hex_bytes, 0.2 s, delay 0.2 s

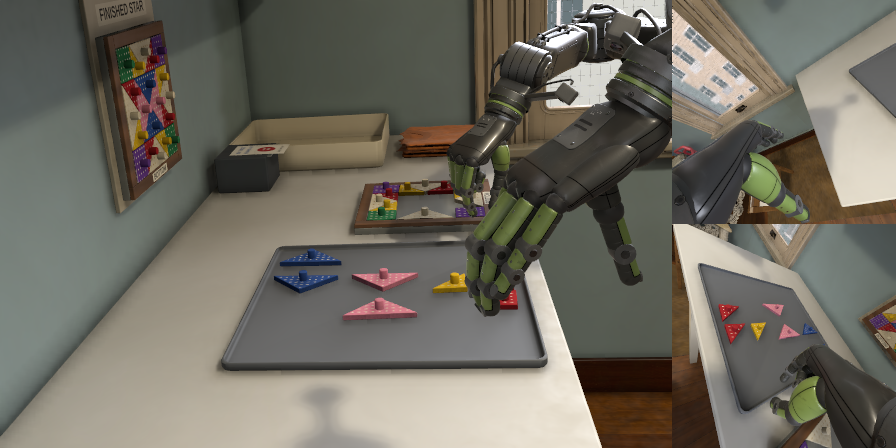R 197 391 1146, 0 100 0, -85 0 -53, 14, tips 15 27 125, 15 67 125, 6 43 74, -10 40 66, -21 40 59. L 150 252 551, 0 100 0, 99 0 11, 96, tips 15 12 123, 21 -106 124, 4 -106 125, -13 -107 122, -28 -104 102. Base. Camera 1223, -3 33 94, 100 8 0

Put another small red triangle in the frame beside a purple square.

98E9EC8477FB7F4498DC18008008008008008008008008008008008008008008007FD7FC803800800800000800800800800800800800800800800800800800800800800800800
